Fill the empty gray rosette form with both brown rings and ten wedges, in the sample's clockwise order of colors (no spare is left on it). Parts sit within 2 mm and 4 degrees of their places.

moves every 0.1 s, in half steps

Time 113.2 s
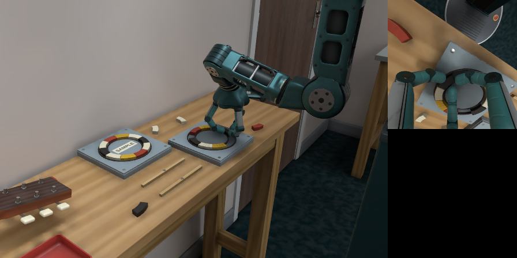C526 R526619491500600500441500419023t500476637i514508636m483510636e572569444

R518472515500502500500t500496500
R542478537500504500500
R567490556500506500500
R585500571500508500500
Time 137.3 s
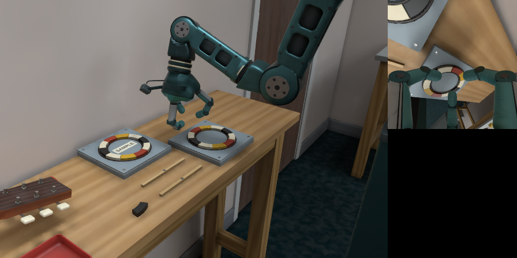C526 R496606486520592533547461579046t500469636i527516637m473516637e550567455

R487476506492520507500
R520486497475530519500
R551494481472538524500
R563498473469532527500
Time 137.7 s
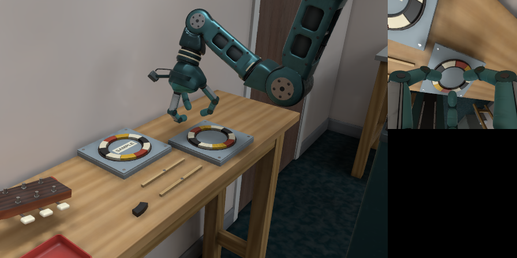C526 R501603484512599512569483571046t500469636i527516637m473516637e555568455

R556498473470522531500
R532500483480512522500
hold
R498502501
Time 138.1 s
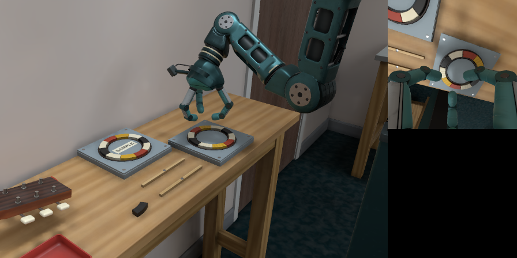C526 R507603480499600500575501566046t500469636i527516637m473516637e565569450

hold
hold
hold
hold
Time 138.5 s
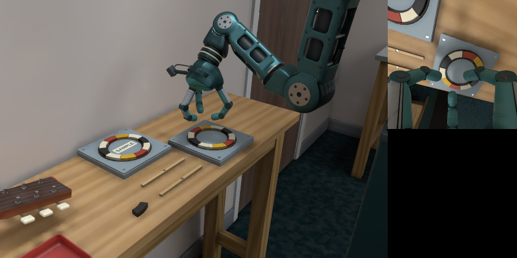C526 R507603481500600500575500566046t500469636i527516637m473516637e564569450

hold
hold
hold
hold
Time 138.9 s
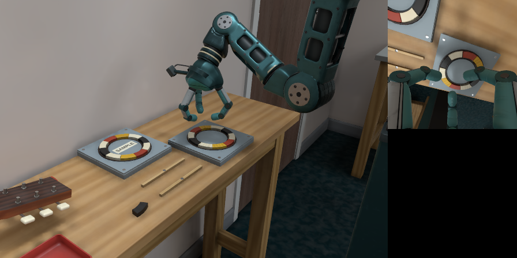C526 R506603481500600500575500566046t500469636i527516637m473516637e564569450

hold
hold
hold
hold
